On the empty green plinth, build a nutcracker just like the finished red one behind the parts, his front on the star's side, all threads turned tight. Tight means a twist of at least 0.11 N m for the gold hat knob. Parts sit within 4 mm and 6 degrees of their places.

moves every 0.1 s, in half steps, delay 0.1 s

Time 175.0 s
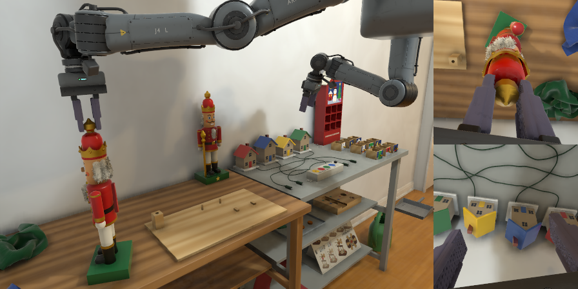C515 R603555592484596523440509420094e659532512 L422534422500600499407500464026e508480421

L500500500502606499500
L500500500502606499500
L502500499500608500500
L502500499500608500500
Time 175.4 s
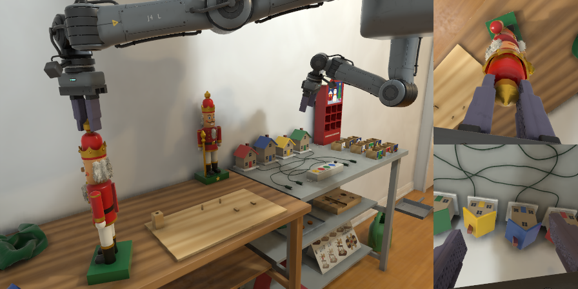C515 R603555592484596523440509420094e659532512 L422534422500600500410500544026e505472418

L500500500500608500500
L500500500500608500500
L500500500500608500500
L500500500500608500500
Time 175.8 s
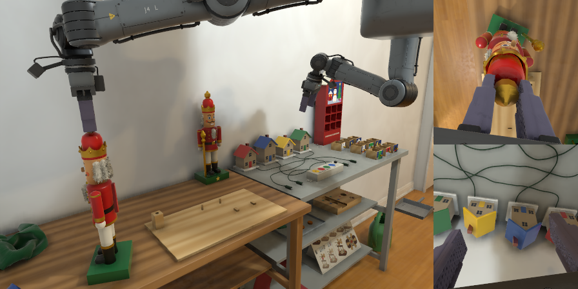C515 R603555592484596523440509420094e659532512 L422534422500600500471500596026e504467417

L500500500500600500500
L500500500500564500500
hold
hold
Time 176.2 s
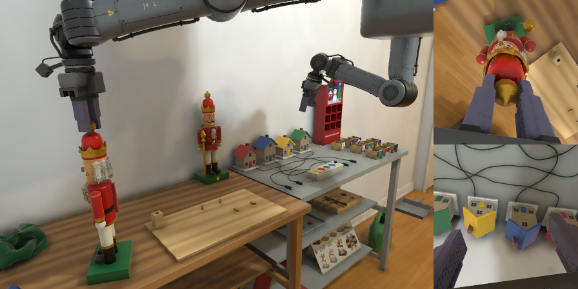C515 R603555592484596523440509420094e659532512 L422534422500600500529500596026e504465417

hold
L500500500500500500510
L500500500500500500507
hold
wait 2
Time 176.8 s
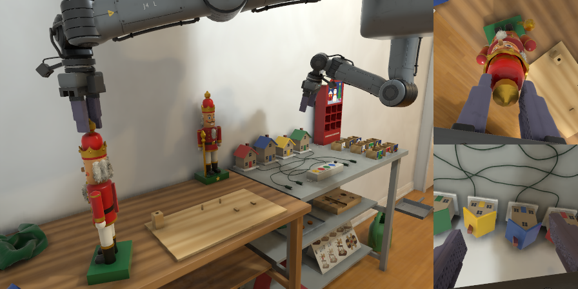C515 R603555592484596523440509420094e659532512 L422534422500600500529500596036e504465417

hold
L500500500500476500500
L500500500500432500500e503512500
L500500500500402500500
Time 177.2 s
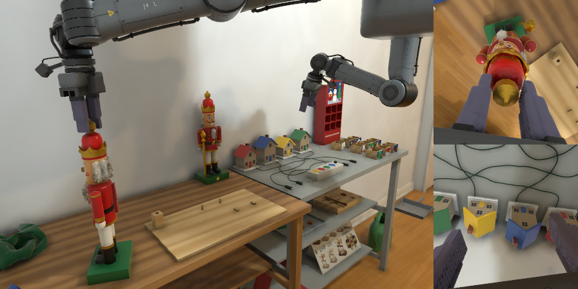C515 R603555592484596523440509420094e659532512 L422534422500600500522500598033e504465417

L500500500499394498500
L500500500500392500500
L501500502498390501500
L500502500498392501500e505526504
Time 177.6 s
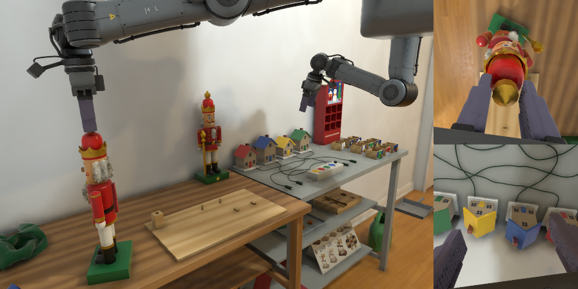C515 R603555592484596523440509420094e659532512 L422534422500600500447500585033e504468417

L498500501500392500500
L502500499500392500500
L500498500500392500500
L500502500500392500500e511536512
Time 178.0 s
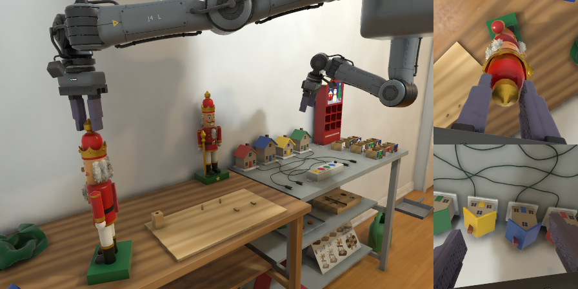C515 R603555592484596523440509420094e659532512 L422534422500600500402500519033e505473418

L500500500500392500500
L501502502500392500500
L500500500500392500500
L500500500500392500500
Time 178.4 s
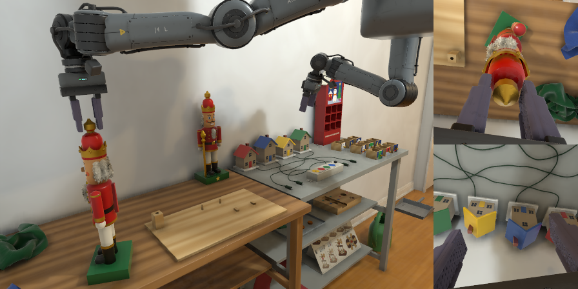C515 R603555592484596523440509420094e659532512 L422534422500600500419500441033e508481421

L500500500500392500500
L500500500498394501500
L500500500498394501500
L500500500500392500500
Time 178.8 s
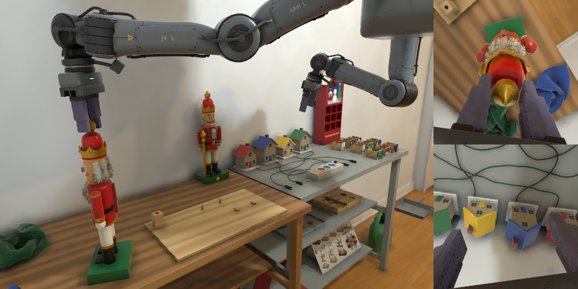C515 R603555592484596523440509420094e659532512 L422534422500600500488500401033e511487424

L500500500500392500500
L500500500500394500500
L500500500498394501500
L500500500498392501500
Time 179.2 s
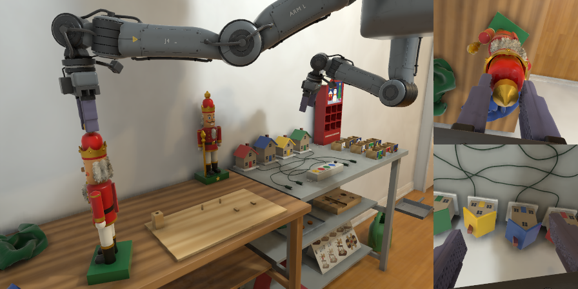C515 R603555592484596523440509420094e659532512 L422534422500600500565500424033e512490426

L500500500500392500500
L500500500500392500500
L499498498500394500500
L500500500500394500500
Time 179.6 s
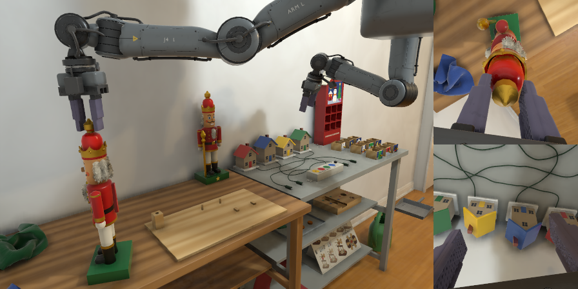C515 R603555592484596523440509420094e659532512 L422534422500600500600500496033e511488428

L500500500500392500500
L500500500500416500500
L499500498498460501500
hold
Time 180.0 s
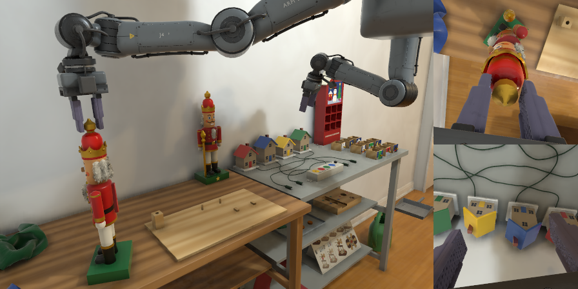C515 R603555592484596523440509420094e659532512 L422534422500600500576500565033e509483430

hold
L501498502500502500491
hold
L500500500
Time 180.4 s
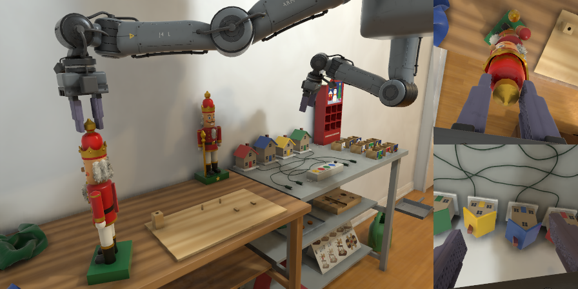C515 R603555592484596523440509420094e659532512 L422534422499600499573501568033e509483430

hold
hold
L500500500500500500496
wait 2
L498500501500524500500
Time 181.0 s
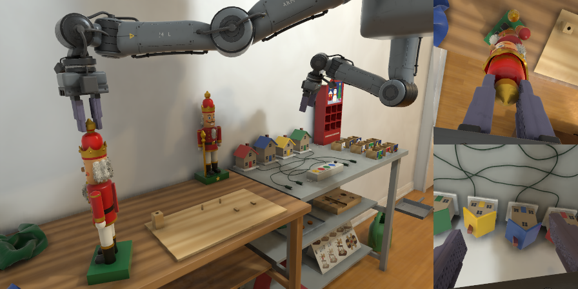C515 R603555592484596523440509420094e659532512 L422534422500600500573501568026e509483430

L498500501500568500500
L500500500500598500500
L500500500500608500500
L500500500500608500500
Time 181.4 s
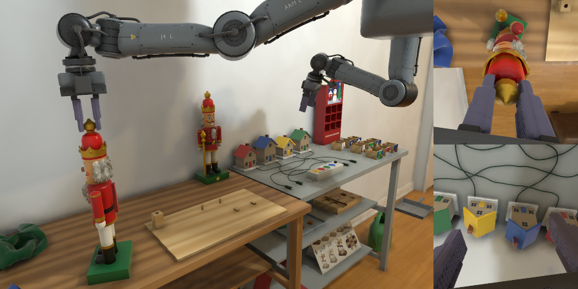C515 R603555592484596523440509420094e659532512 L422534422500600500595501530026e510486429

L500500500500606500500
L500500500499606498500
L500500500499608498500
L502500499502608499500
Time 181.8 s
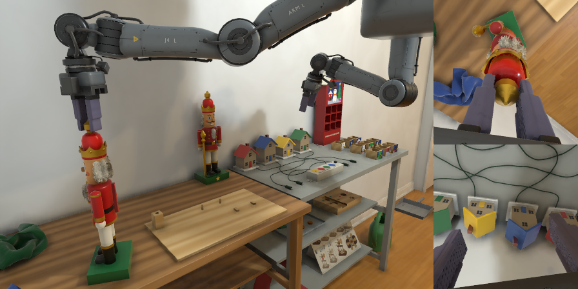C515 R603555592484596523440509420094e659532512 L422534422500600499587500451026e512489427

L502500499502608499500
L500500500499608498500
L500500500499608498500
L500500500500606500500e490480487
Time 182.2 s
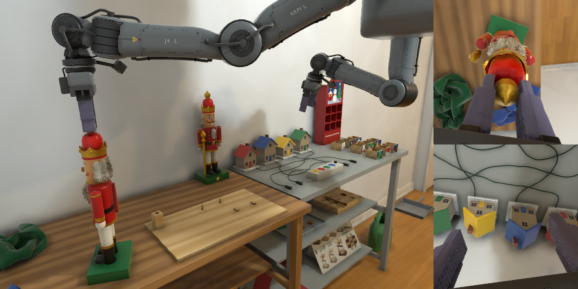C515 R603555592484596523440509420094e659532512 L422534422500600500523500403026e512489425

L500500500500606500500
L500500500500608500500
L500500500500608500500
L500500500500608500500
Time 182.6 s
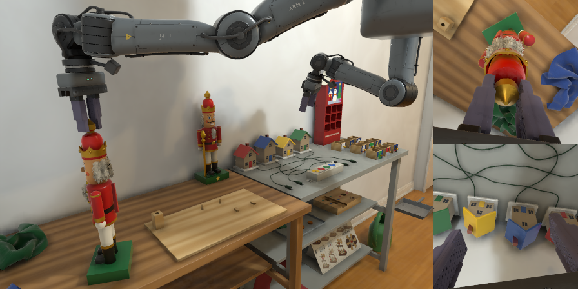C515 R603555592484596523440509420094e659532512 L422534422500600500445500417026e509484423

L500500500500608500500
L500500500499606498500
L500500500499606498500
L502500499500608500500
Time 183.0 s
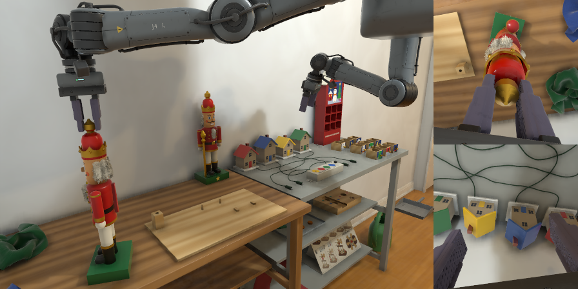C515 R603555592484596523440509420094e659532512 L422534422500600500401500484026e506476419

L502500499500608500500
L500500500500606500500
L500500500499608498500
L500500500499608498500
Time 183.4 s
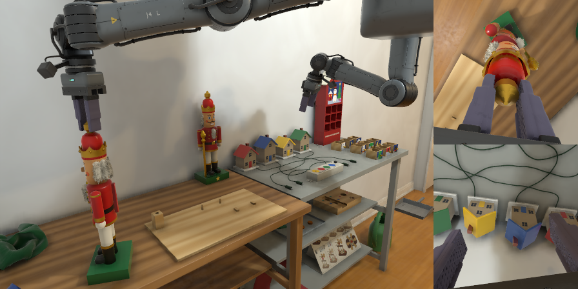C515 R603555592484596523440509420094e659532512 L422535422500600500421500561026e505469417

L500500500500608500500
L500500500500608500500
L500500500500608500500
L500500500500584500500
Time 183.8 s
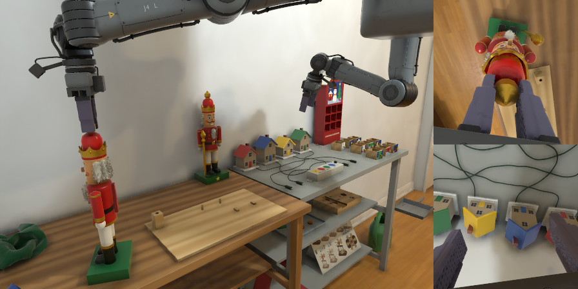C515 R603555592484596523440509420094e659532512 L422535422500600500491500600026e504466417

L500500500500540500500
hold
hold
L500500500500500500510
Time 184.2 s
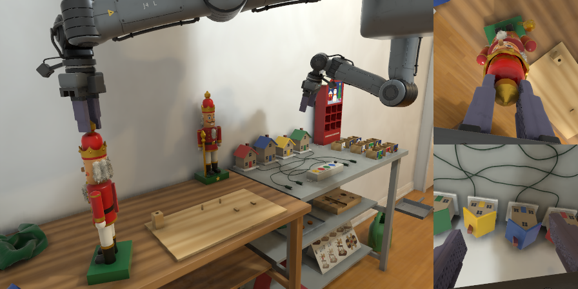C515 R603555592484596523440509420094e659532512 L422535422500600500529500596026e504465417

L500500500500500500507
hold
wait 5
Le501508502
Le504522502
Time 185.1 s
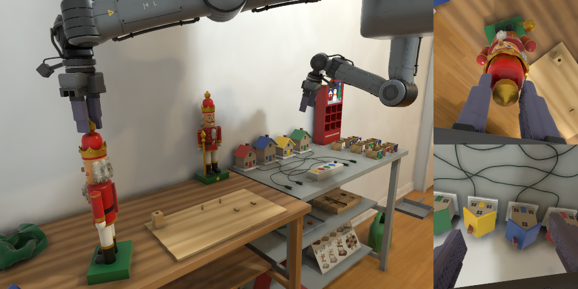C515 R603555592484596523440509420094e659532512 L422535422500600500529500596033e504465417

Le506526501
Le506532505
Le508534507
L500500500500480500500e509534508
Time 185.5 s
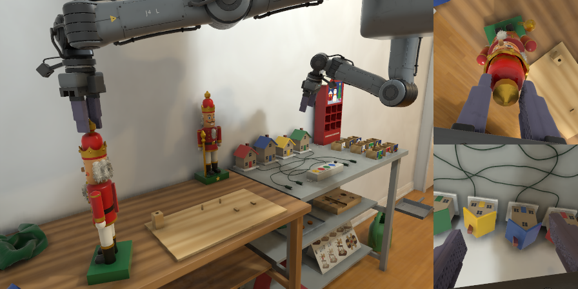C515 R603555592484596523440509420094e659532512 L422534422500600500529500596033e505470417

L500500500500438500500
L500502500500404500500
L500500500500392500500e512538516
L500500500500392500500
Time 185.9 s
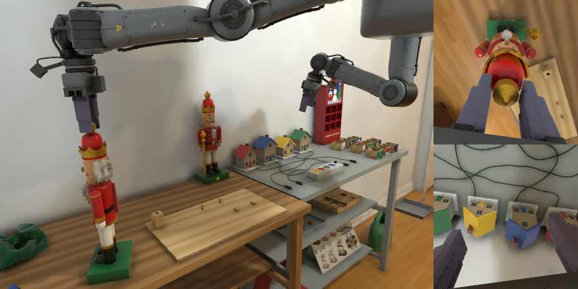C515 R603555592484596523440509420094e659532512 L422535422500600500487500599033e507477419

L500502500500392500500
L500500500500392500500
L501500502500392500500
L500500500500394500500
